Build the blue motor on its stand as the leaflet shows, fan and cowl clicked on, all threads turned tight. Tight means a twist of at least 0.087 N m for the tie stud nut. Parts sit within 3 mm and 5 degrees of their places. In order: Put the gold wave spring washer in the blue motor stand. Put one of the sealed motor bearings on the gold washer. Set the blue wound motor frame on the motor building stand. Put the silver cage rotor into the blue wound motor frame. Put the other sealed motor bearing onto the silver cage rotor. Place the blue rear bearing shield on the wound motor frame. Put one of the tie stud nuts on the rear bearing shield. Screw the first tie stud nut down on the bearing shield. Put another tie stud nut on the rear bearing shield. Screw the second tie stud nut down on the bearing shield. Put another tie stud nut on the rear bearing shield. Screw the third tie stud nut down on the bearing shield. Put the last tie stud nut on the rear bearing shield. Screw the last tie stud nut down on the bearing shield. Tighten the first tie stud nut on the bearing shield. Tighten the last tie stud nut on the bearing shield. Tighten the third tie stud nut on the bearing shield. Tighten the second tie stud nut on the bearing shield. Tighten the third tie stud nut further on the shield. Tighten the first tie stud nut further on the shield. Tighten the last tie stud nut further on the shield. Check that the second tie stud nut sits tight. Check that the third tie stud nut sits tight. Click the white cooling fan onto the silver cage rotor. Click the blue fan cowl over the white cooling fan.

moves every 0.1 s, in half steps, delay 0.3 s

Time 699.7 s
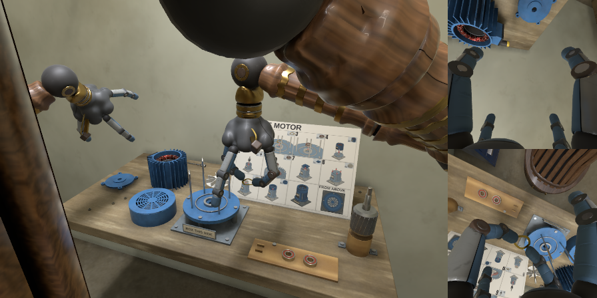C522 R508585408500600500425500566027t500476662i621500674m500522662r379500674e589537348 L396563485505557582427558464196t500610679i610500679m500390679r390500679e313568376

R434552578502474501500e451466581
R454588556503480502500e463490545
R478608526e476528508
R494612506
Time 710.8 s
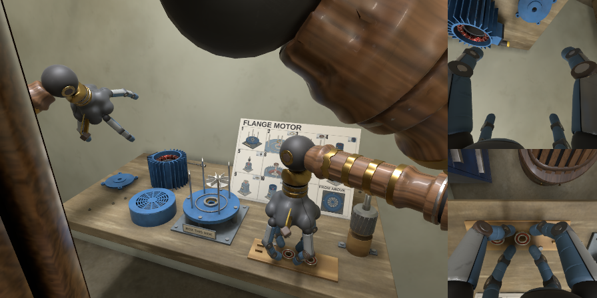C522 R536632391500600499461501592047t500467679i533500679m500533679r467500679e591548304 L396563485505557582427558464196t500610679i610500679m500390679r390500679e313567376

hold
Rt500503500i498500500m500498500r502500500
Rt500505500i496500500m500496500r504500500
hold
Rt500505500i496500500m500496500r504500500
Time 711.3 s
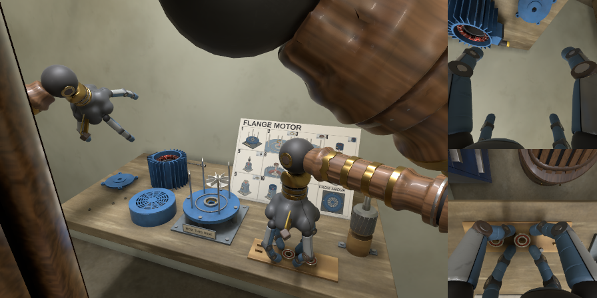C522 R536633391500600499461501592047t500467679i533500679m500533678r467500678e591548304 L396563485505557582427558464196t500610679i610500679m500390679r390500679e313567376

Rt500505500i496500500m500496500r504500500
Rt500505500i496500500m500496500r504500500
Rt500505500i495500500m500496500r504500500
Rt500505500i495500500m500496500r504500500
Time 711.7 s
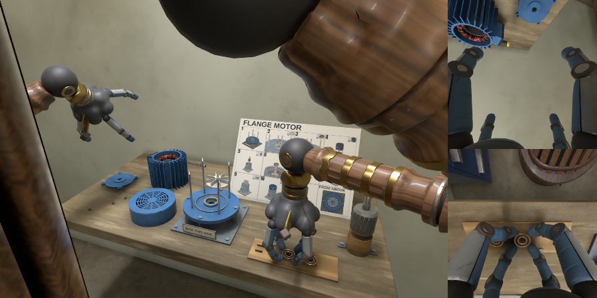C522 R536633391500600499461501592038t500472679i529500679m500529678r471500678e591548304 L396563485505557582427558464196t500610679i610500679m500390679r390500679e313567376

Rt500501500i499500500m499500500r500501500
Rt500503498i496500498m500495498r504500498
Rt500506496i491500495m500491495r509500495
Rm500491496
Ri492500496
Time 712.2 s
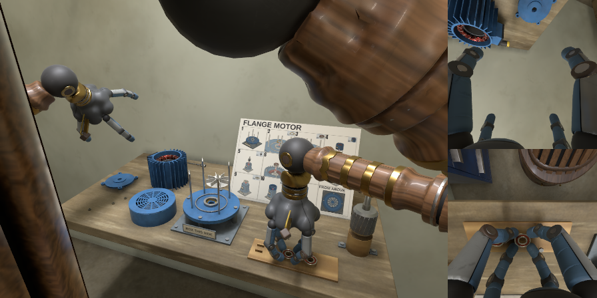C522 R536633391500600499461501592032t500475679i525500679m500527679r474500679e591548304 L396563485505557582427558464196t500610679i610500679m500390679r390500679e313567376

Ri493500497m500493497
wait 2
R499478497
R498448499
R491412506502498501500r507500497
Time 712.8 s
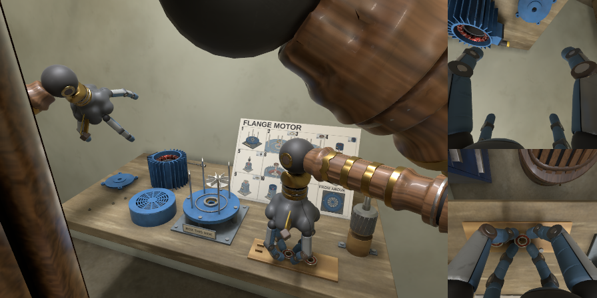C522 R536633391500600499461501592030t500476678i524500678m500526678r475500678e591548304 L396563485505557582427558464196t500610679i610500679m500390679r390500679e313567376

R480392516500492500500
R458390535500482500500e518466581
R435400555500472500500
R420410570500466500500
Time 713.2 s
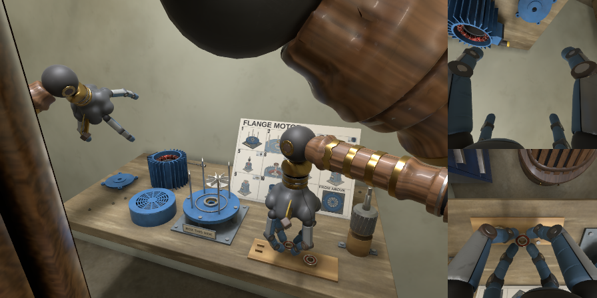C522 R536623392499600500460500592030t500476678i525500678m500526678r475500678e593545305 L396563485505557582427558464196t500610679i610500679m500390679r390500679e313567376

R413418574500464500500
R410422575500462500500
R410424575500460500500e464456649
R409428576500460500500e456450643
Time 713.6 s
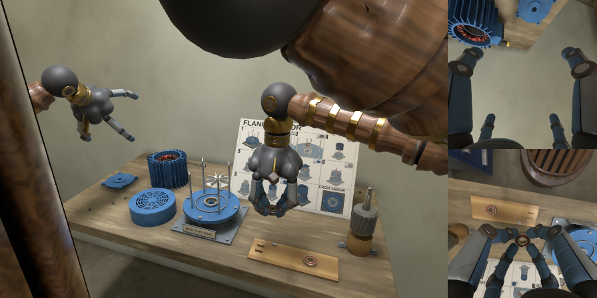C522 R524601402500600500444500583030t500476678i524500678m500526678r475500678e595539327 L396563485505557582427558464196t500610679i610500679m500390679r390500679e313568376

R408436578502462501500e442454634
R404456580502460501500e434462622
R408484578502460501500e430470605
R432542556502470501500
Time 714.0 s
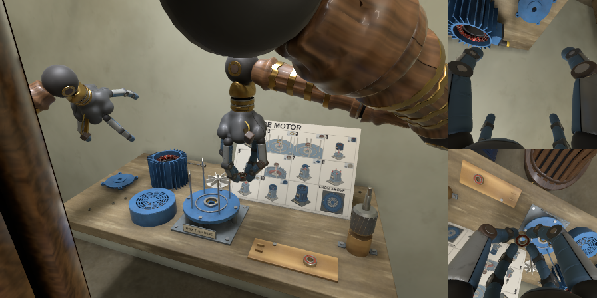C522 R504584419500600499423501563030t500476678i524500678m500526678r475500678e587530359 L396563486505557582427558464196t500610679i610500679m500390679r390500679e313567376

R463598531503484502500
R489624509503494502500
R501622498e489556476
R503600495e493542478
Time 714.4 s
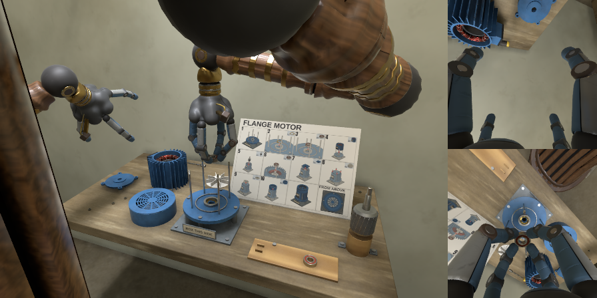C522 R485582436501600499408501540030t500476678i524500678m500526678r475500678e573524382 L395564486505557582427558464196t500610679i610500679m500390679r390500679e313567376

R503572495e494530484
R502540497
hold
hold
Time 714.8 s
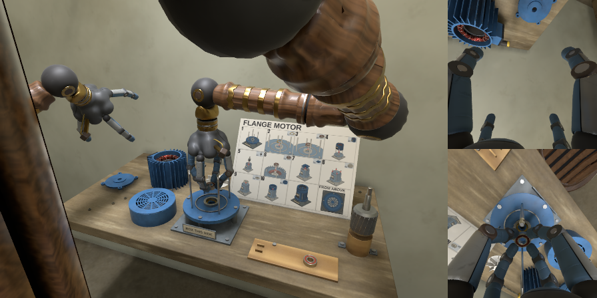C522 R483607437500600499407500537030t500476678i524500678m500526678r475500678e569535379 L396563485505557582427558464196t500610679i610500679m500390679r390500679e313567376

hold
hold
R502510497
R503520495t500505498i492499496m501492496r507501497
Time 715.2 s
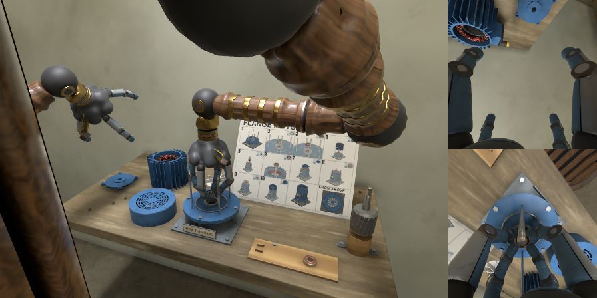C522 R483612437500600500407500537030t500476678i524500678m500526678r475500678e569538377 L395563486505557582427558464196t500610679i610500679m500390679r390500679e313567376

R503524495
R502520497
R501510498
hold
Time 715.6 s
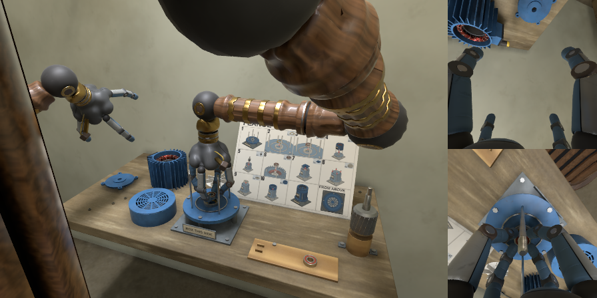C522 R484615437500600500407500538030t500476678i524500678m500526678r475500678e569539377 L395563486505557582427558464196t500610679i610500679m500390679r390500679e313567376

hold
Rt500503499i496500499m500496499r504500499
Rt500501500i500501500m500500501r500501500
R501494498t500499500i501500500m500501500r499500500
R501488496t500498500i502500500m500502500r498500500
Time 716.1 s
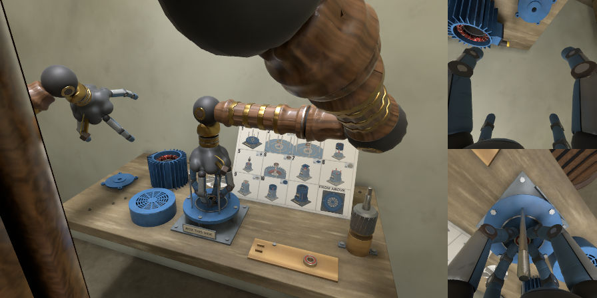C522 R484617437500600500407500538030t500476679i524500678m500525678r475500678e568540376 L395563485505557582427558464196t500610679i610500679m500390679r390500679e313567376

R501484496t500498499i502500499m500502499r498500499
R501484498t500496500i503500500m500503500r497500500
R501490498i503500500
Ri503500501r498500501
